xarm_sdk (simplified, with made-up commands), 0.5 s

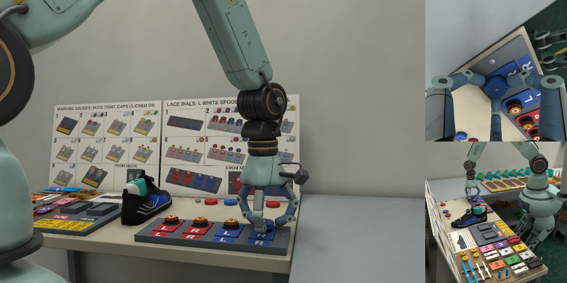R 386 -231 23, 0 -1 -100, -47 88 0, 42, tips 0 -29 132, 25 14 132, -25 14 132. Base. Camera -264 -337 265, 95 31 -10, 30 -95 -4
arm.set_servo_cartesian([386.4, -231.2, 23.1, -179.7, -0.2, -152.2])
arm.set_gripper_position(248)
arm.move_thumb(0.0, -28.9, 132.1)
arm.move_index(25.2, 14.0, 132.2)
arm.move_middle(-25.0, 13.9, 131.9)
base.move(0.0, 0.0, 0.0)

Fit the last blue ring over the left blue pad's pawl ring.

arm.set_servo_cartesian([421.8, -209.9, 53.1, -179.7, -0.2, -151.7])
arm.set_gripper_position(255)
arm.move_thumb(0.0, -28.8, 132.2)
arm.move_index(25.3, 14.2, 132.1)
arm.move_middle(-25.9, 15.0, 132.9)
base.move(-0.2, -0.1, 0.0)
